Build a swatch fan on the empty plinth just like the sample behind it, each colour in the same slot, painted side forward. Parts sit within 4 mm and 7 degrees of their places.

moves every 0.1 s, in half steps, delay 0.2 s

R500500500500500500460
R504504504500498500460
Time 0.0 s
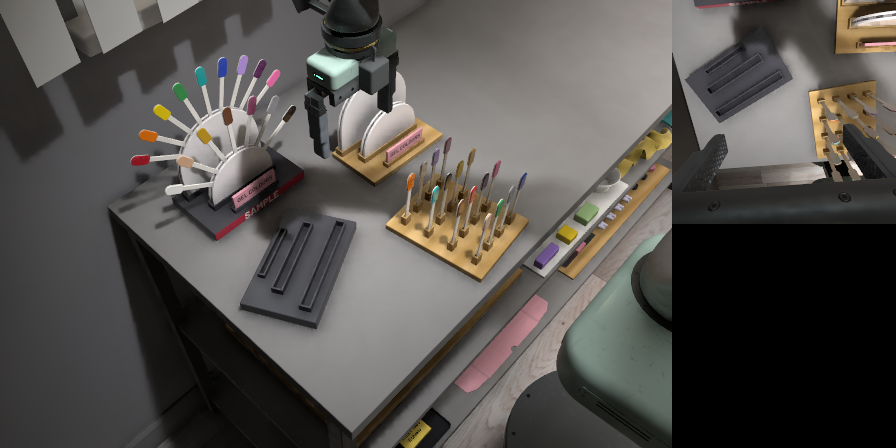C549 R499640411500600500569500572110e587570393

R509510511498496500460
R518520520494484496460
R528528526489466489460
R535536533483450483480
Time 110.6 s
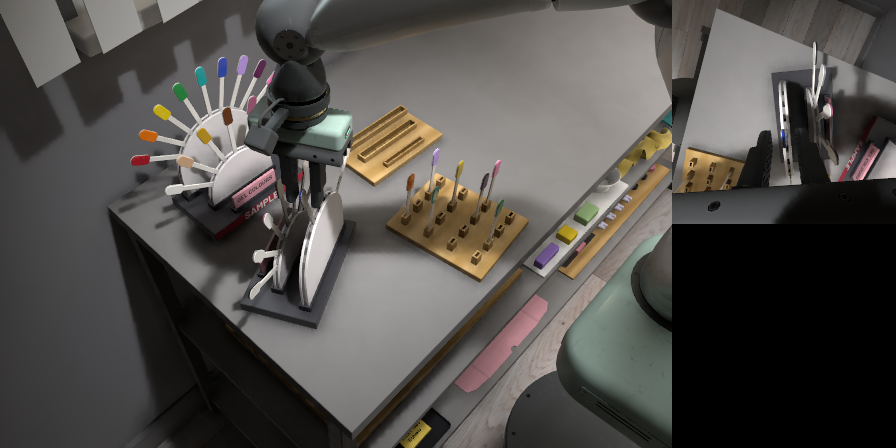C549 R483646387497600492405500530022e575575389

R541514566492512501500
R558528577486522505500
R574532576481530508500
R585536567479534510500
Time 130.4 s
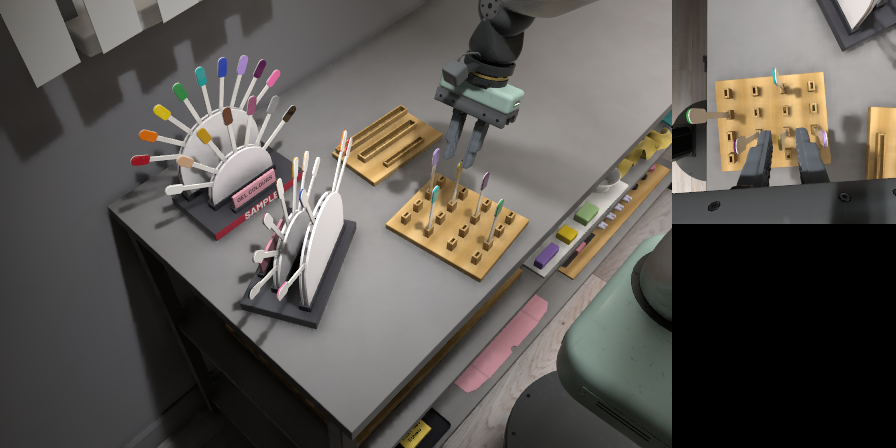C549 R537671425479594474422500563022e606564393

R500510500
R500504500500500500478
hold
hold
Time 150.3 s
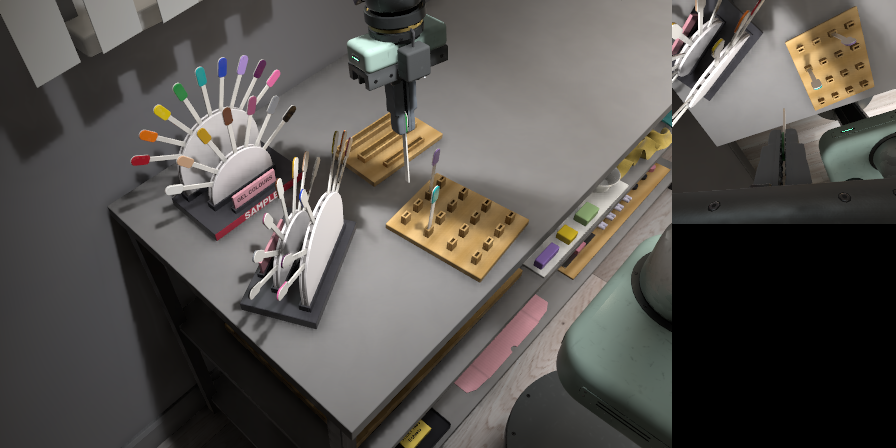C549 R511635406507598481593500536003e590568386

R425504506494568501500
R431512506496554502500
R448526502498534502500
R468534495498516502500
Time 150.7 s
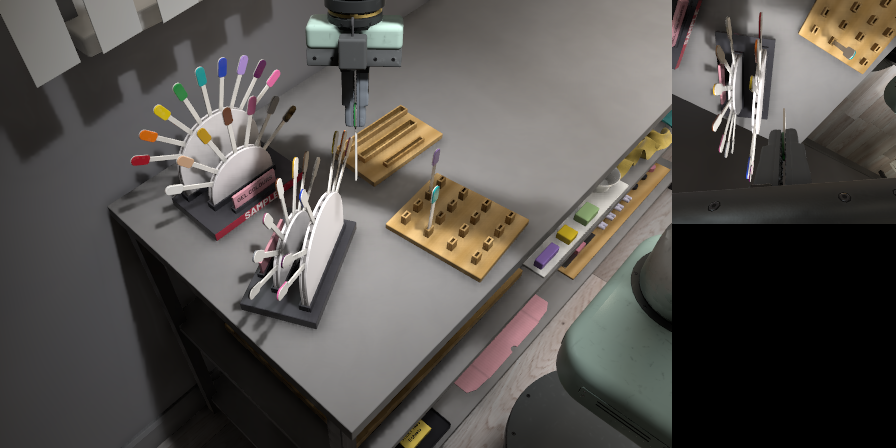C549 R494635408495597475597500477003e579572386

R484528495
R494518496
hold
hold
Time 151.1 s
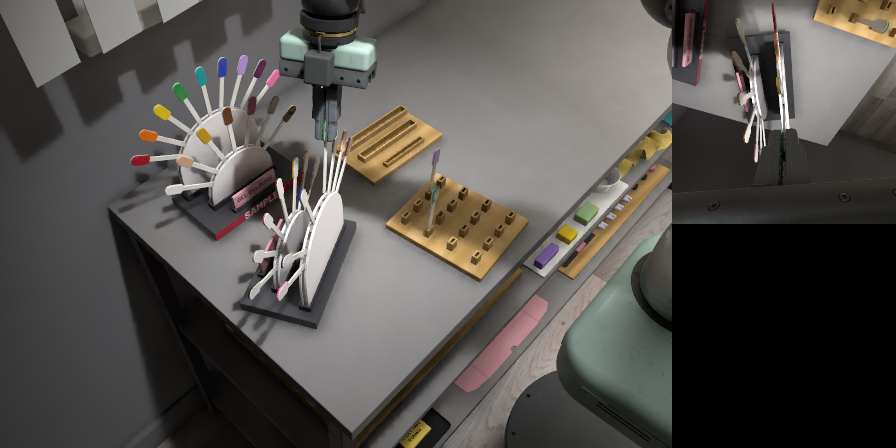C549 R489640407492596475595500470003e576574385

hold
hold
R500502500
R502506502
R502510500
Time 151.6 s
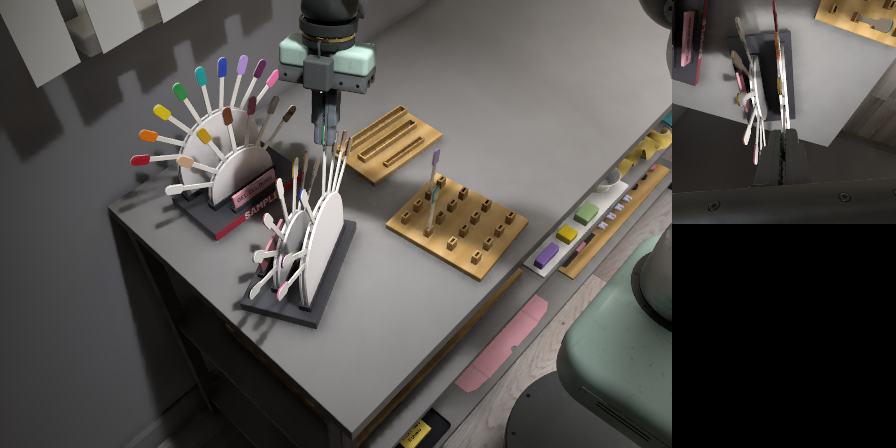C549 R489641407492596475596500470003e576574385

R500510498
R498512496
R498512498
R500510498
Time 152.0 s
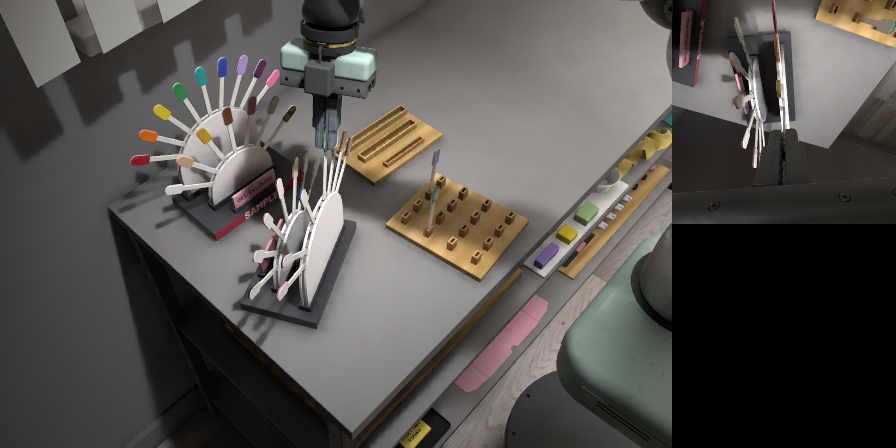C549 R489643406492596475596500470003e576574385

R500510498
R498510498
R498512498
R500512496
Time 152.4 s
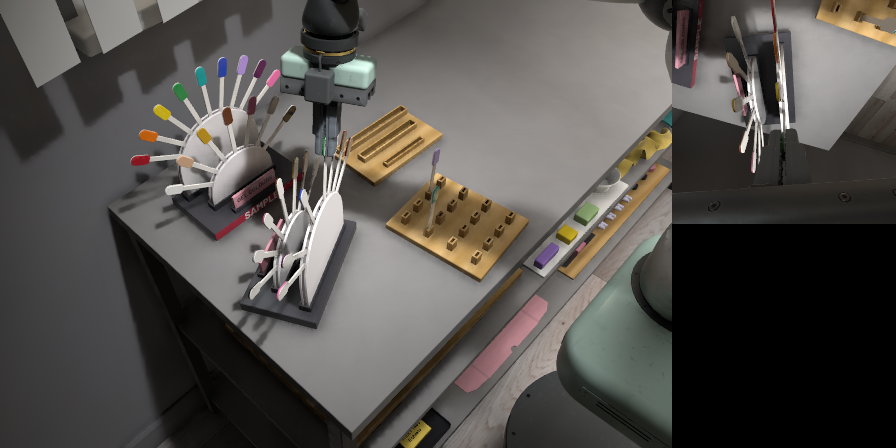C549 R489645406492596475596500470003e576574385

R500510496
R500506498
R500504500500500500519
hold
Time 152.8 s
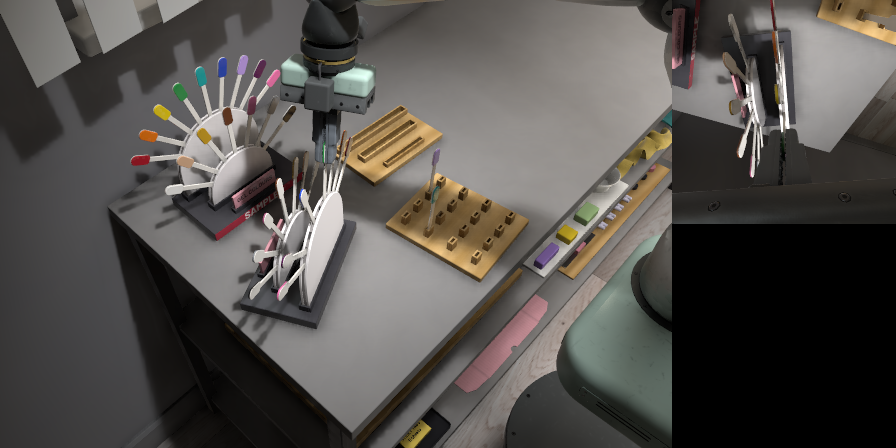C549 R489647405492596475596500470003e575575385

hold
hold
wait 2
R500488504
R503478510
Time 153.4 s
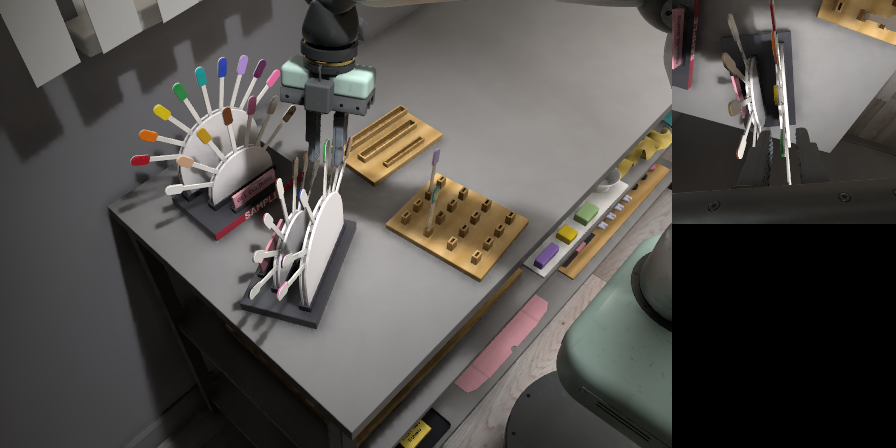C549 R489647405492596475596500471022e575575385

R510472529
R518474548
R537484555502502500500
R558496555504504498500
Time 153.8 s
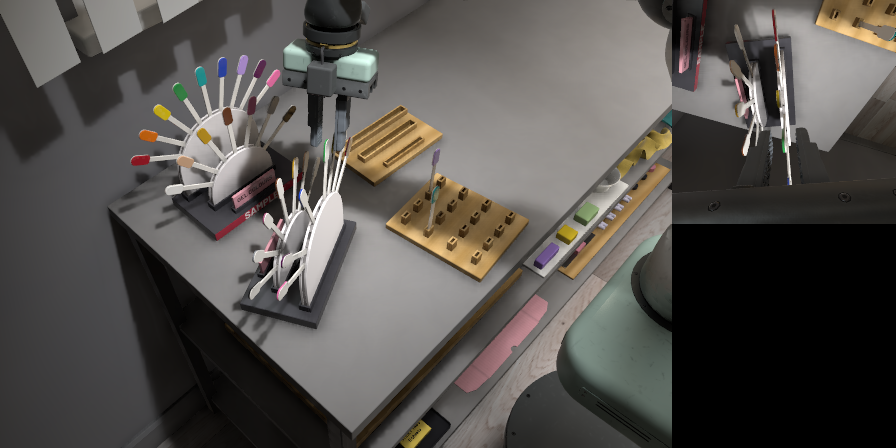C549 R491642411492596475596500470022e576574387

R580506553515514493500
R596518554527526488500
R606526551536532483500
R604536549538534479500
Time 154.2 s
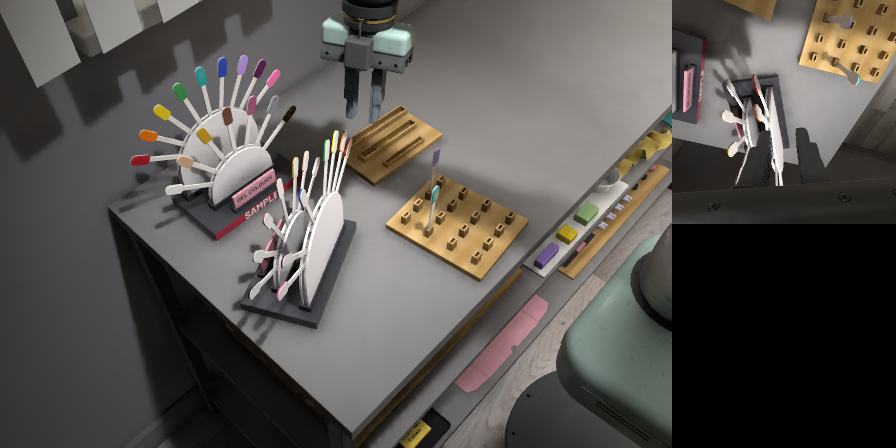C549 R507643423494599486592500460022e588569387

R587552539534532479500
R570564530528528482500e507498487
R543568518517518487500
R521562508
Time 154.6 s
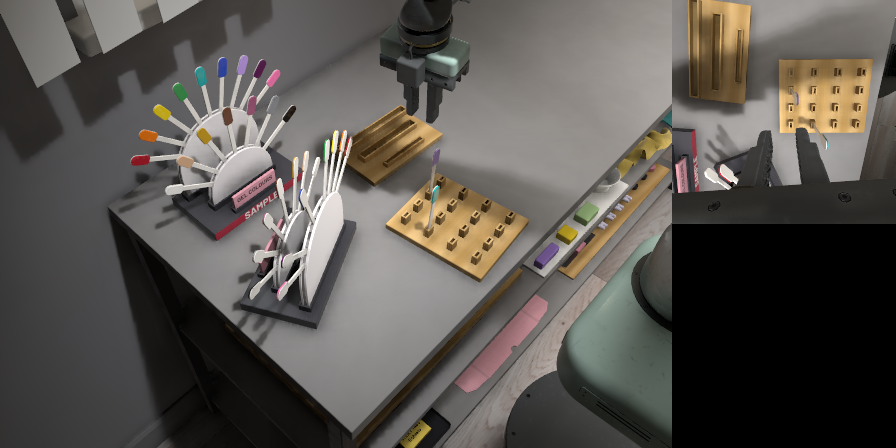C549 R527654433508599511580500439022e597566385

R510548505502502498500
R504530500
hold
R498504500
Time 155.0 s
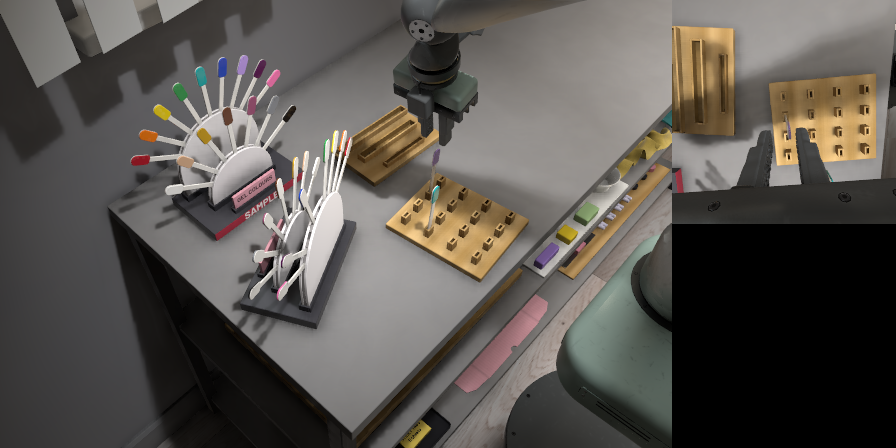C549 R530665434511598514578500437022e593567384

hold
R500500500
R500500500
R500510500
R500522498
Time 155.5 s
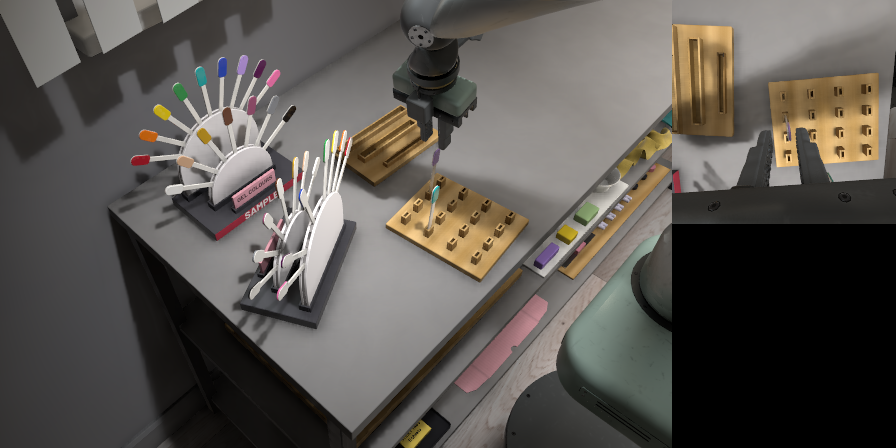C549 R530665434511598514578500437022e593567384

R502536498
R500544500
R500536502
R500522500
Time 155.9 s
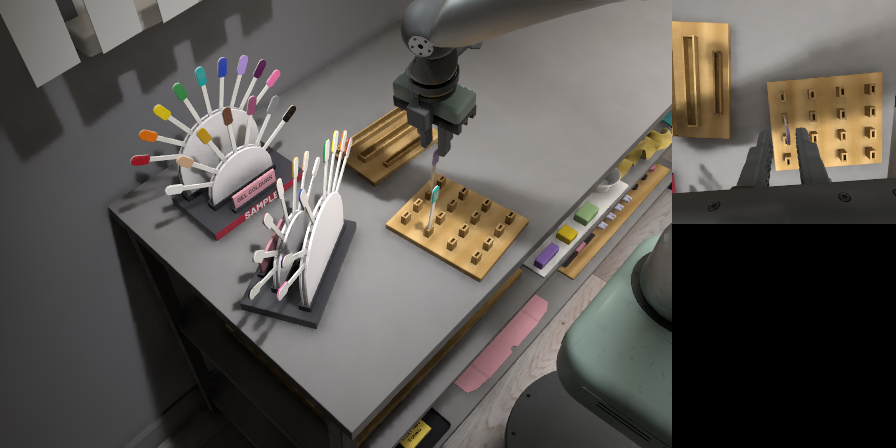C549 R530673433511598514578500437022e589568384

R500510500
R498504500500500500478
hold
R500500500
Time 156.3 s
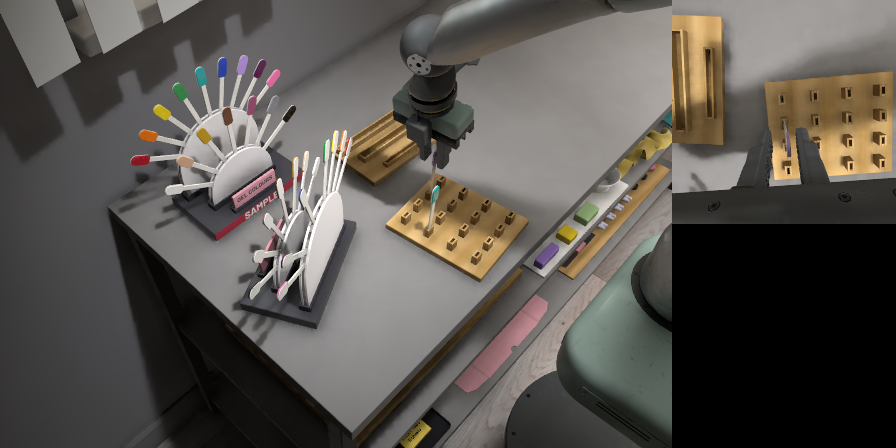C549 R530676434511598513578500437015e587569384

hold
R500498500
R500486500
R500472500500498500500
R498448496500492500500
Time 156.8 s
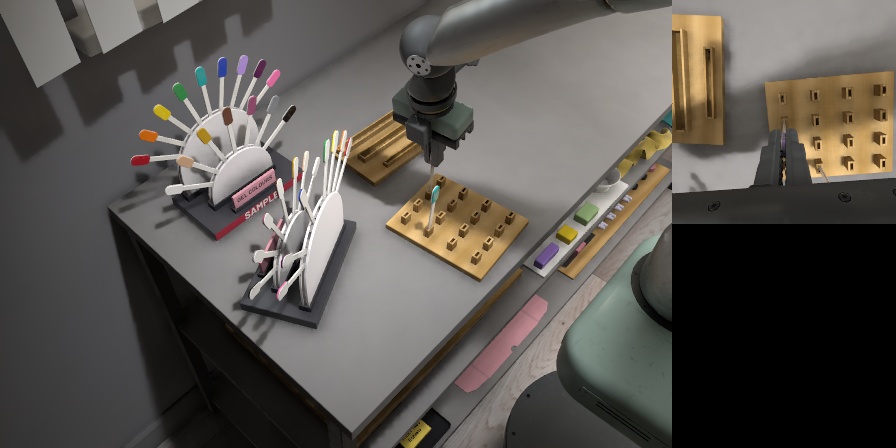C549 R530675433511598514578500437003e588569384

R495428492498482502500
R486420477494456503500
R477426462490432503500
R472444451488418503500
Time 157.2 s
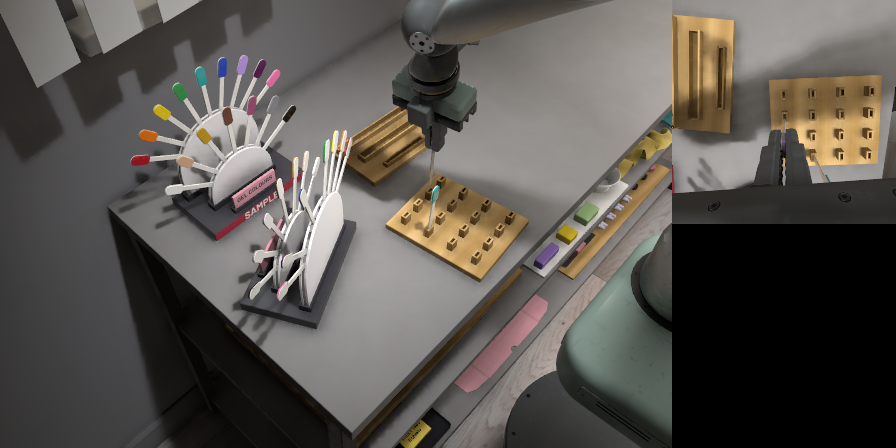C549 R529663432508599513584500446003e598566385

R470464447488414503500
R469478443486412501500
R469486439486412497500
R469492439488412495500
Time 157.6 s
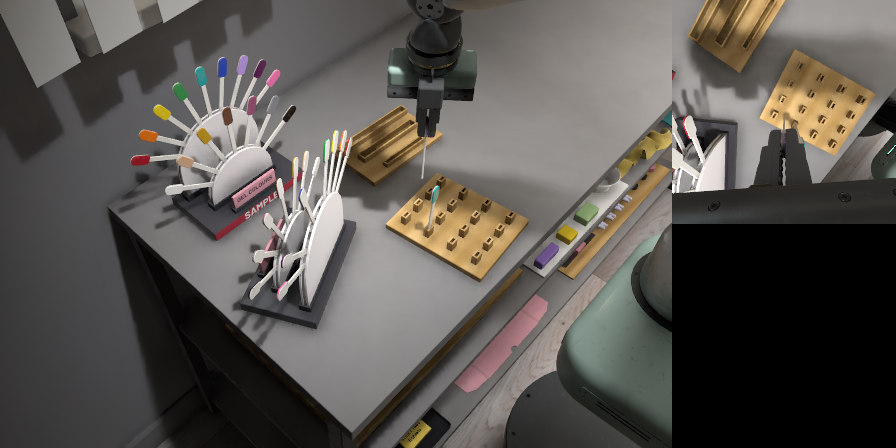C549 R522651419499600505599500514003e603565386

R469498439489412493500
R469500439489412491500
R471502441489412491500
R471502443491410489500e453514482
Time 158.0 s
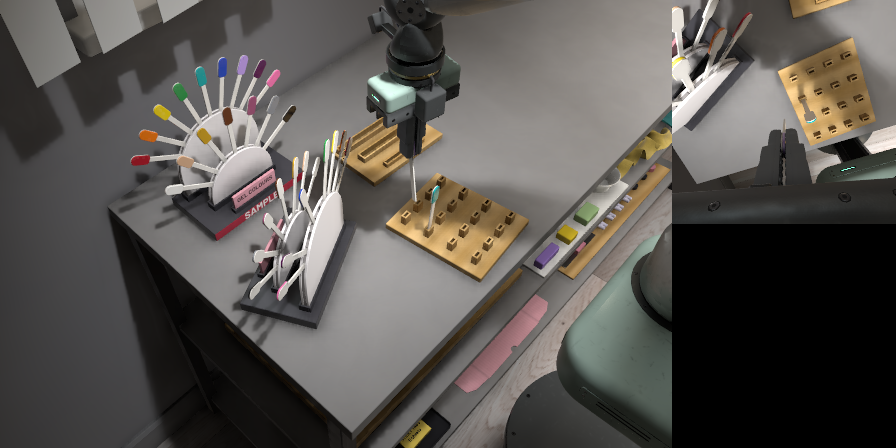C549 R516650408503600498575499567003e597566384

R468502445495410488500
R466500445497412488500
R466496451499412488500
R462494453501412488500
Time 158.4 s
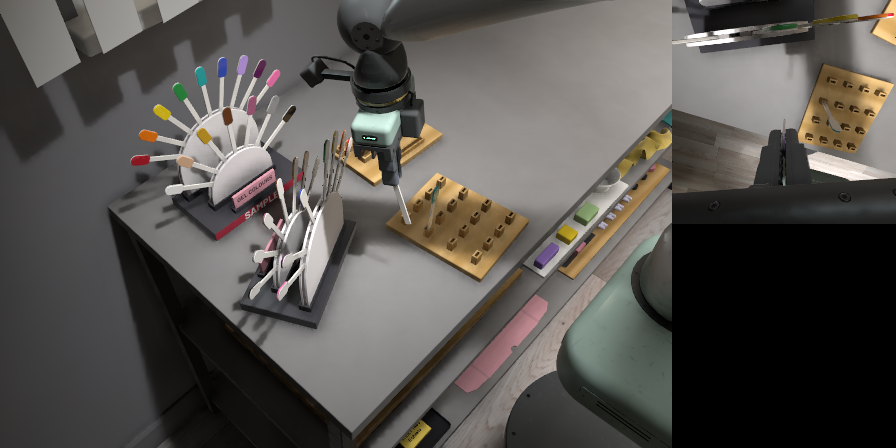C549 R508650394515599499508500600003e586570380

R460492454505412486500
R455490458507412489500
R451486462507412491500
R443480465509414491500
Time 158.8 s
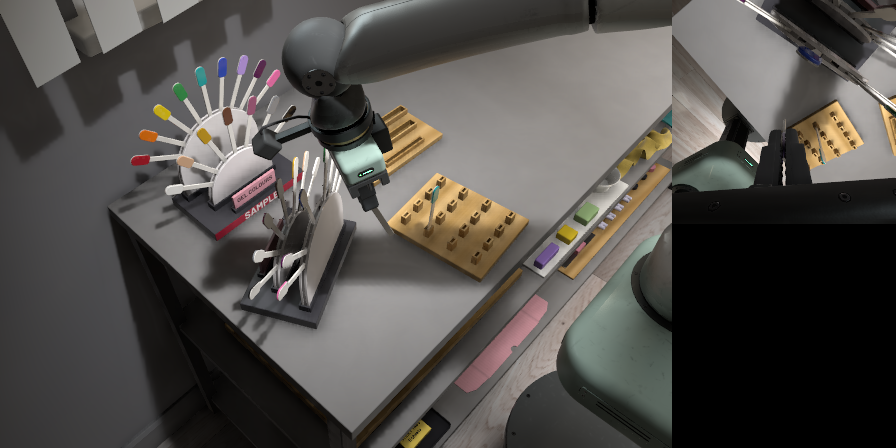C549 R500648383520597514443500583003e576574376

R437476467509422493500e462526471
R434476470508440497500
R440480475506460499500
R455496488502480498500
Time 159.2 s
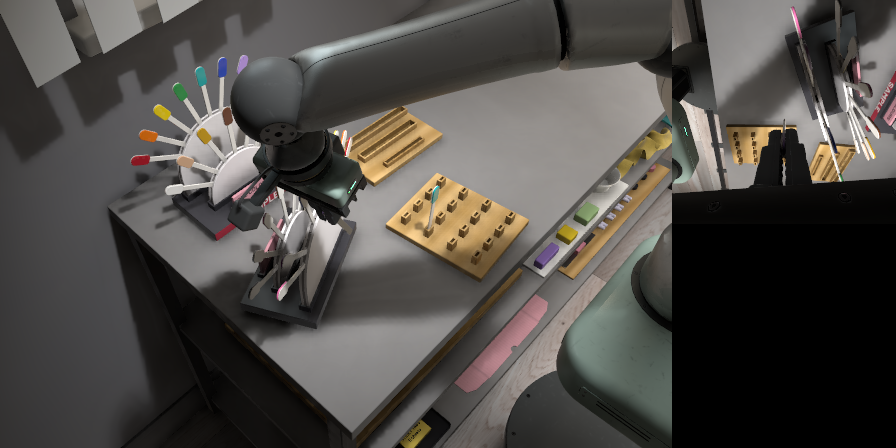C549 R486643376513594530408500539003e568580371

R472510498500492500500
R490514505
R499514506
hold
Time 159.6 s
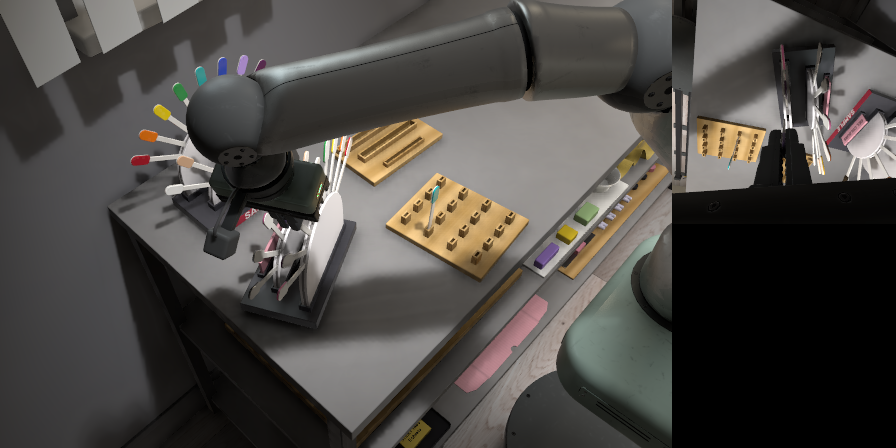C549 R479644375510594532404500529003e563584370

R500502502
hold
hold
hold
R502504502
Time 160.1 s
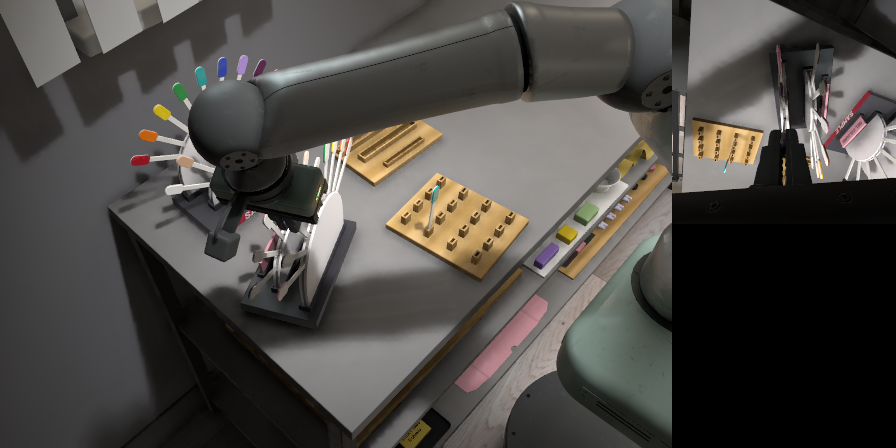C549 R479645375510594532404500530003e563584370

R502508504
R501510506
R501510506
R501508506
R501510506
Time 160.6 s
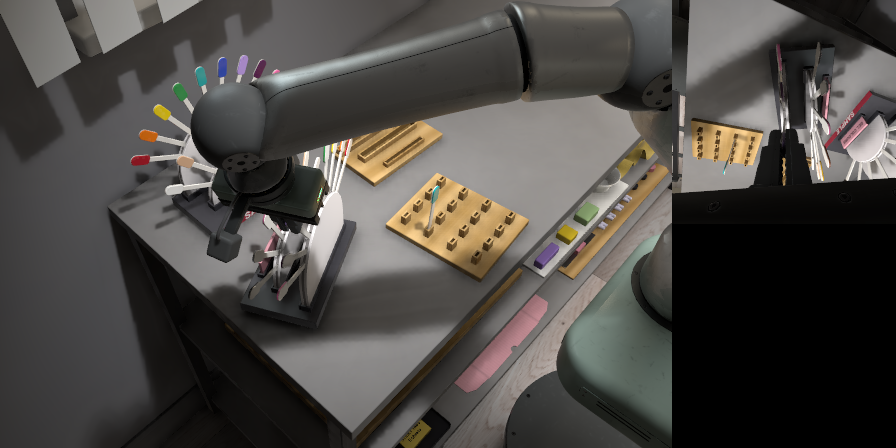C549 R480647376510594532404500530003e563584370

R502510504
R502510504
R501510506
R501510506
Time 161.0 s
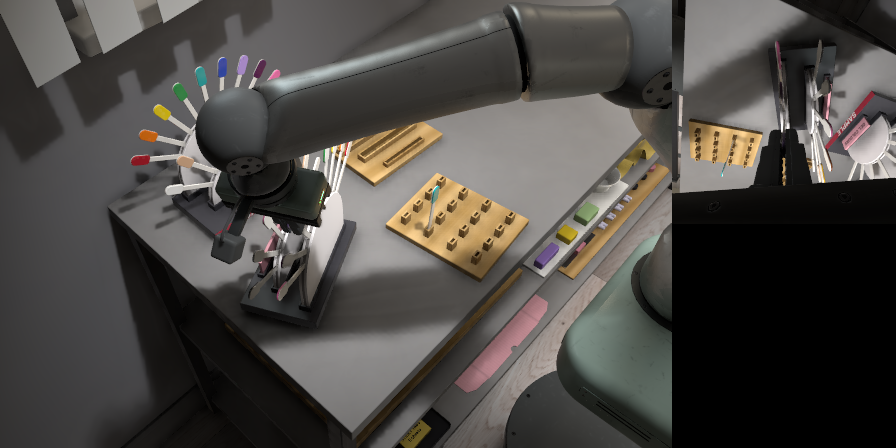C549 R480649377510594532404500530003e563584371

R501508506
R502508504
hold
R500502502500500500519
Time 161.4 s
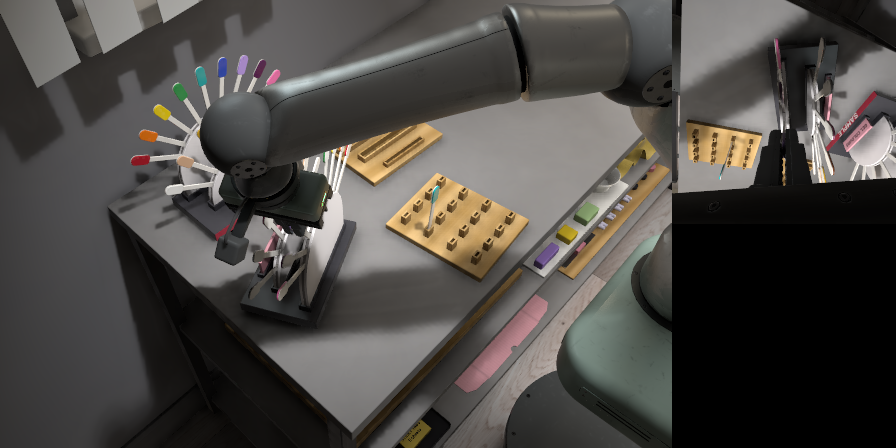C549 R481651379510594532404500530003e563583371

hold
hold
hold
hold
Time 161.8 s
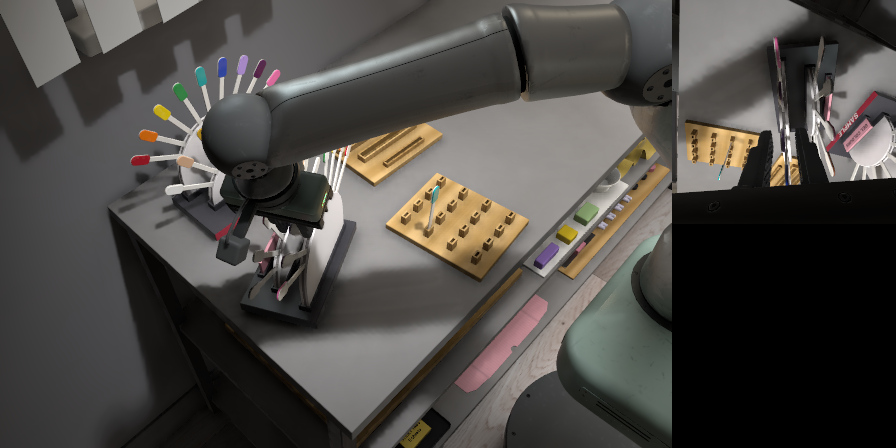C549 R481651379510594532404500530022e563583371

hold
R498488496
R499472494
R502452500
R511438517500502500500
R522440544494510503500
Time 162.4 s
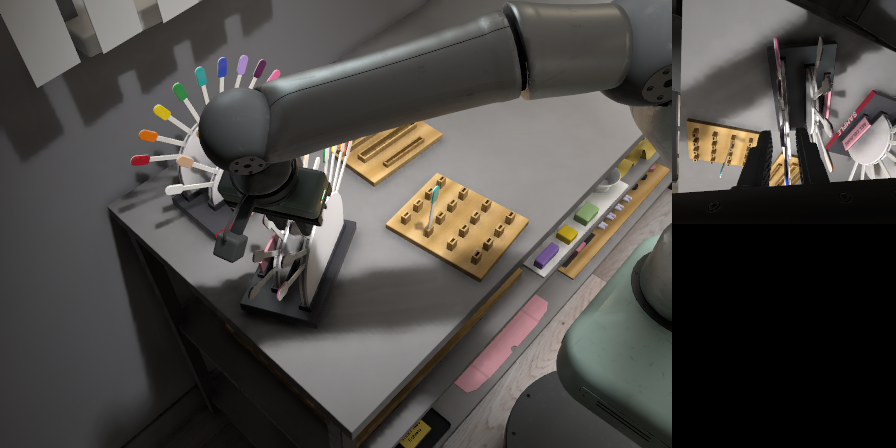C549 R480647378510594532404500529022e564583371

R534452567486516505500
R554478575479524508500
R570506570473532512500
R581528561471536516500
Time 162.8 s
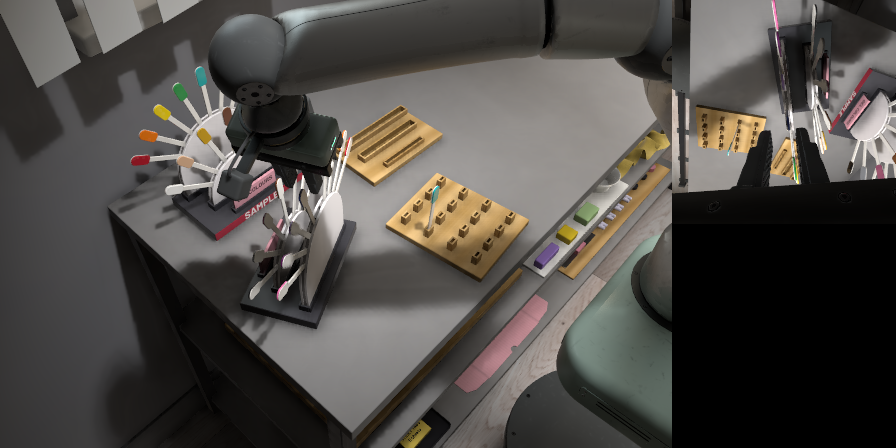C549 R486636389510596525407500538022e573576379

R584546553473534516500
R586558545481524512500
R587564541491514507500
R587566537498506504500
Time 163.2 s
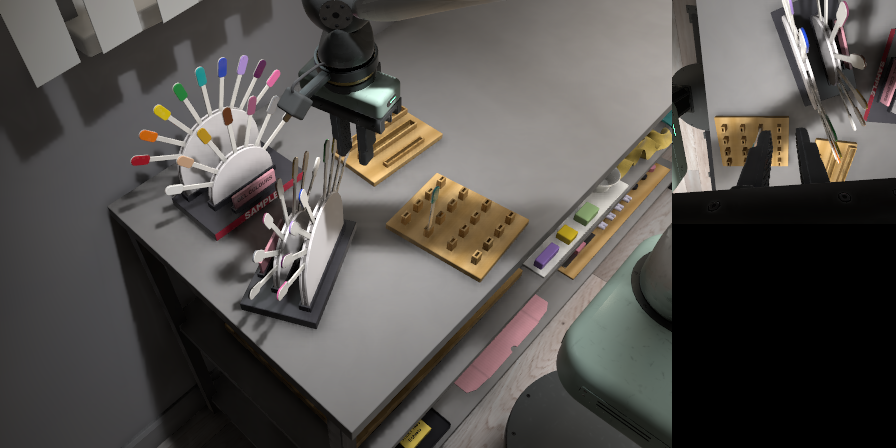C549 R504643402502600503420500560022e593567386

R583566535
R568560532
R548552522
R527540512500500498500
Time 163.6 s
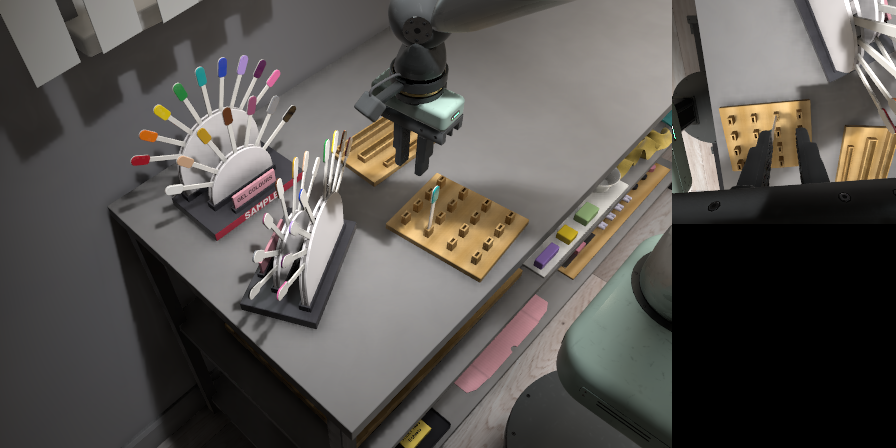C549 R524659411499600500422499563022e604564388

R510528505
R502514502
hold
hold
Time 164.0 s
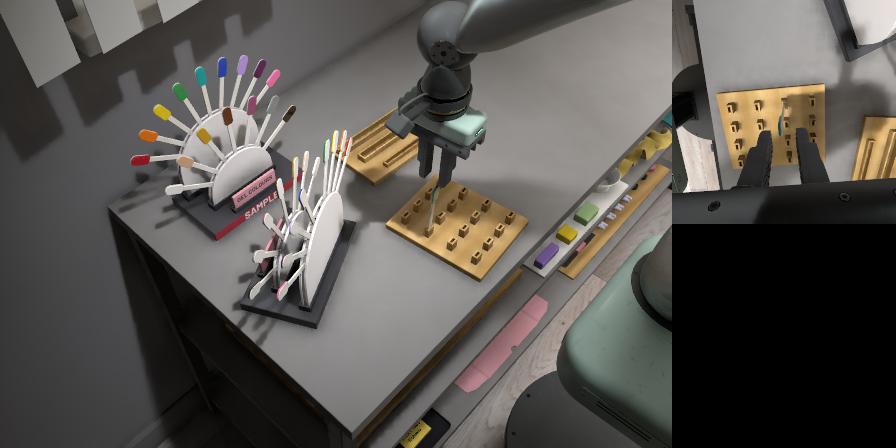C549 R527666413500600500422500563022e603565388

hold
R498510500
R498522500
R498536500
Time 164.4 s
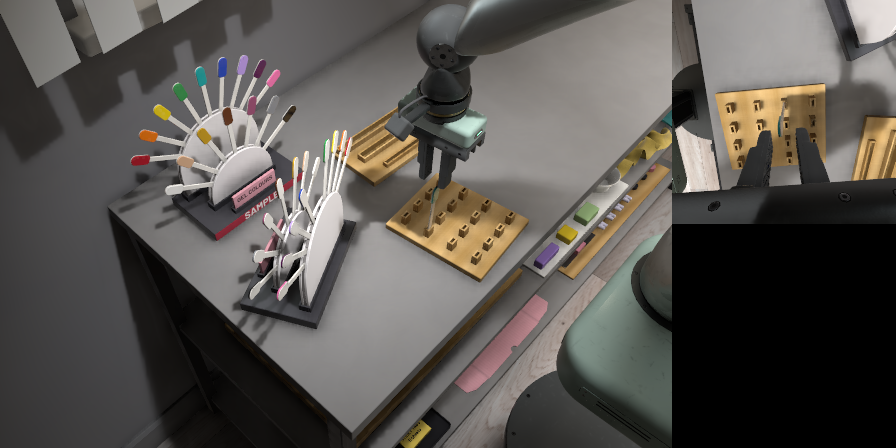C549 R527667413500600500422500563022e603565388

R500542500
R500536500
R500522498
R500510500
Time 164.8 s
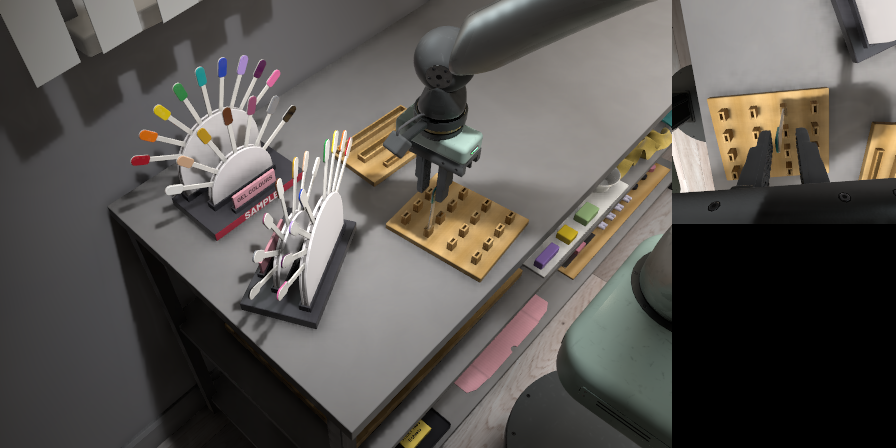C549 R527675413500600500422500563022e599566389

R500504500500500500478
hold
hold
hold
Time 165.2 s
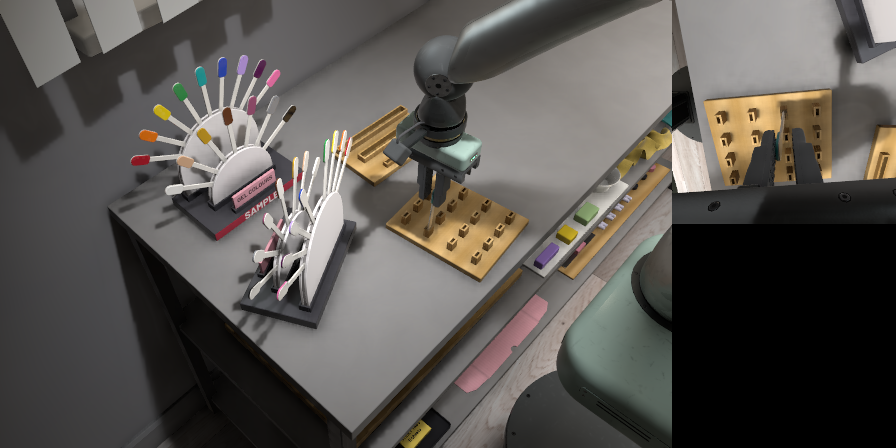C549 R527676413500600500422500563003e598566389

R500498500
R500486500
R498472500
R496450500500510500500
R492432497498524500500
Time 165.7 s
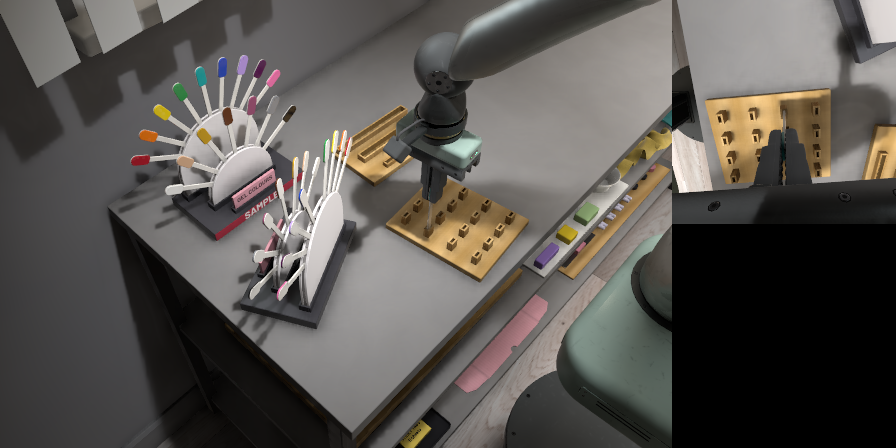C549 R527672413500600500423500564003e599565389

R486426495500548500500
R479430492500572500500
R473436492500584500500
R471444492500588500500
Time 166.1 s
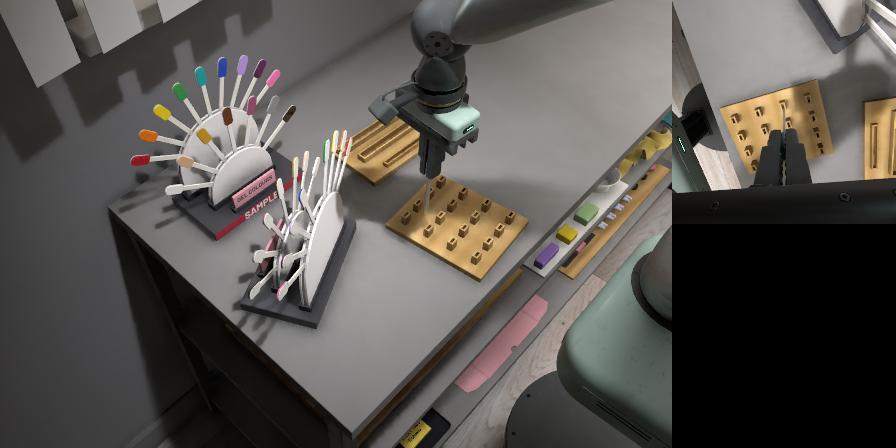C549 R524658412500600500449500586003e604564388

R467450489500590500500
R465452487500588500500
R463454487500588500500
R461454487500590500500e473506488
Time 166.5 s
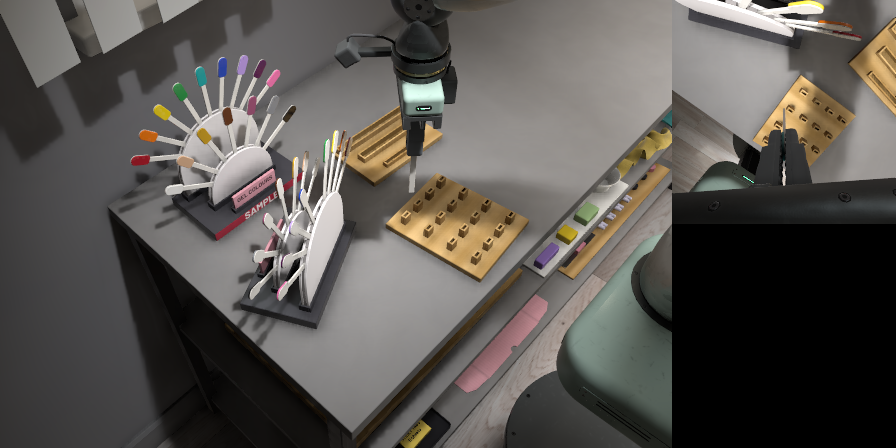C549 R516644409500600500522500598003e602565387

R459456485498590500500
R457460482500588500500
R455464484500588500500
R452468480500590502500
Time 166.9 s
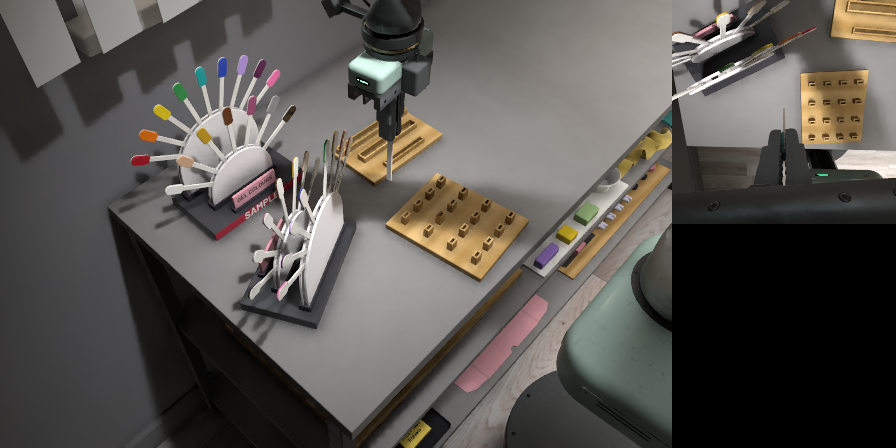C549 R508636406500600500573500569003e595566385

R448478478500590502500
R444488477500588500500
R440502473500580500500
R440516473500570500500
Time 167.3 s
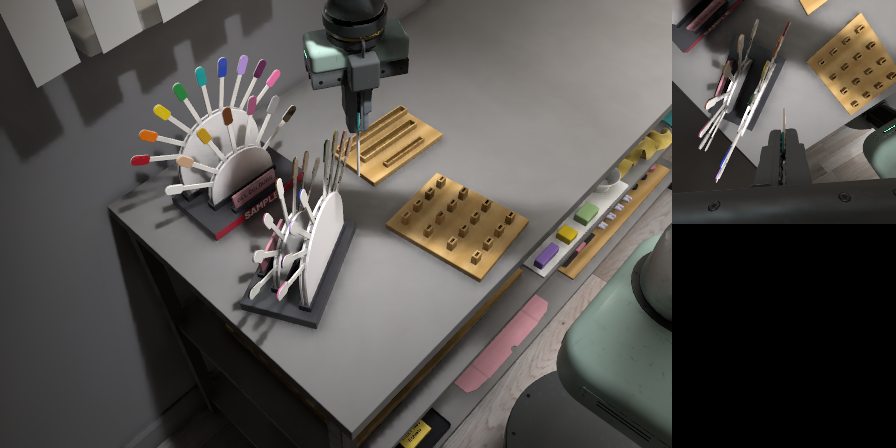C549 R495631401500600500600500500003e585570382

R454530478500546502500
R469538485500524502500
R487532493
R494522498500502500500
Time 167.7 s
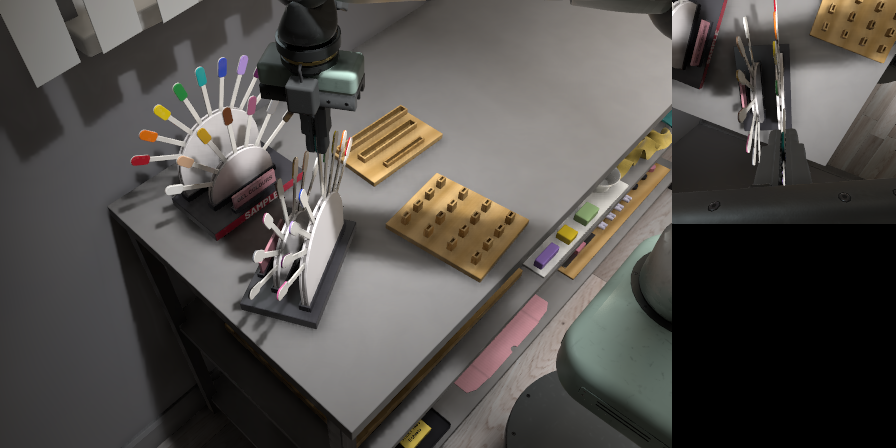C549 R487636396500600500596500471003e575575379

R500510500
hold
hold
hold
